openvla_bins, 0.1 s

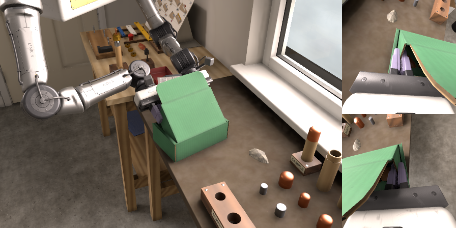R -32 11 1070, 46 84 -28, -86 34 -39, 2. L 126 -48 1155, 48 83 -27, -81 31 -49, 2. Base. Camera 738, -1 -82 -58

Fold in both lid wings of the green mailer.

128 128 128 128 128 128 8 128 128 128 128 128 128 9 128 128 128
